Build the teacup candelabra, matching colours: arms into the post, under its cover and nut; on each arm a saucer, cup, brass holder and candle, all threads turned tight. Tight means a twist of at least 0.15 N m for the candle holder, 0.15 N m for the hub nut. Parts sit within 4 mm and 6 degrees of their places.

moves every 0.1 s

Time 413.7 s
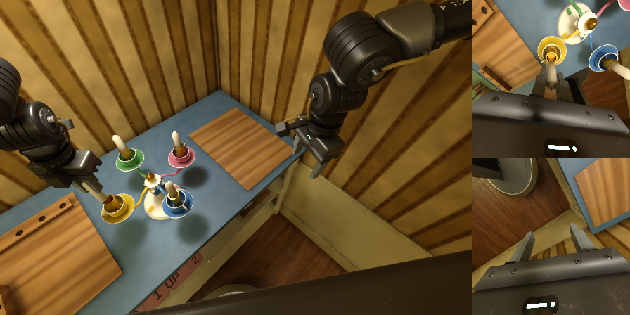C553 R543614329500600500462500592070e598520328 L411620315500600499600500498019e363527286

hold
hold
hold
L500508504501500500500
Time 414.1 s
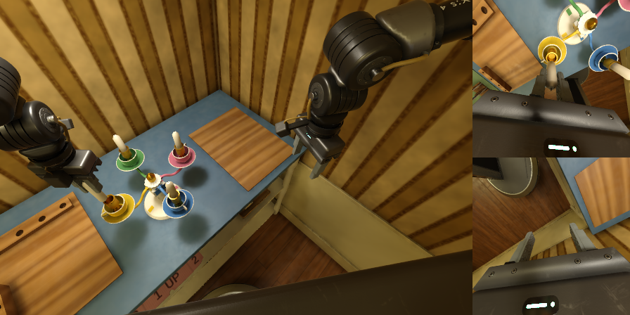C553 R543614329500600500462500592070e598520328 L411620315500600500600500498019e363527286

L500515507503500500500
L499517506
L500514503
L500513501
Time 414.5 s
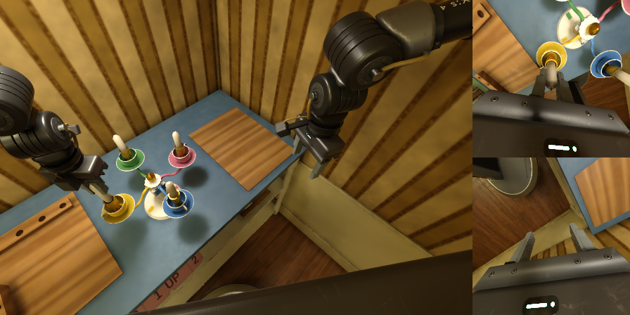C553 R543614329500600500462500592070e599520328 L411627317500600502600500498019e364532288

L501513500
L500513500
L500512500
L500508500
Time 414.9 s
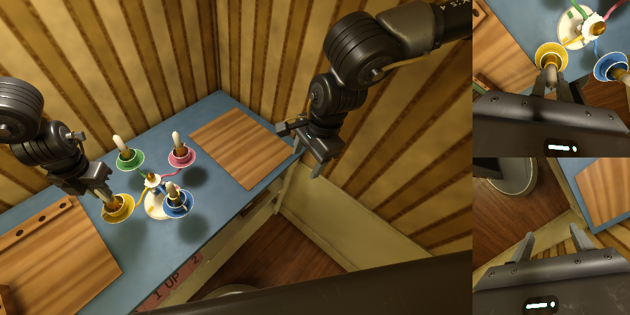C553 R543614329500600500462500592070e598520328 L411632317500600502600500498019e363536289

hold
hold
L500500500500500501515
L500500500
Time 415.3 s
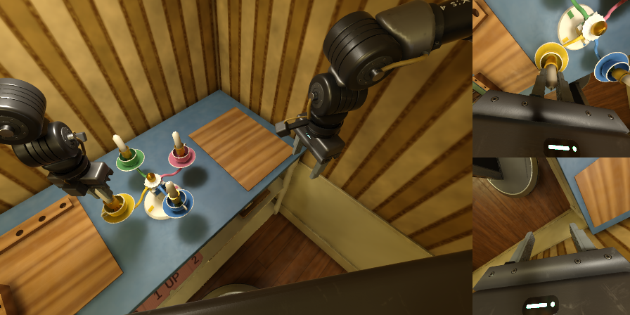C553 R543614329500600500462500592070e598520328 L411632317499600502600501498019e364536289

L500500500500500500500e502496501
hold
L500497500
R500500500 L500482500
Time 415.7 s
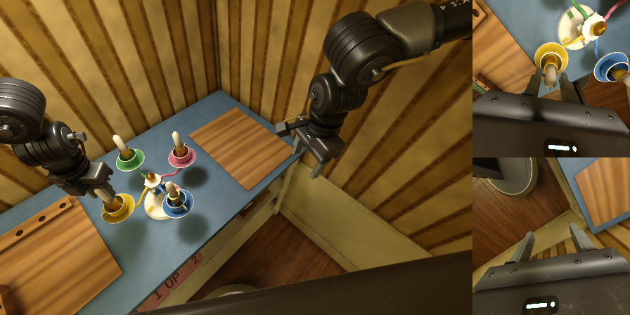C553 R543614329500600500462500592070e598520328 L411631317500600502600500498034e364535289

L499466500
L497457500
L491456502
L474469507
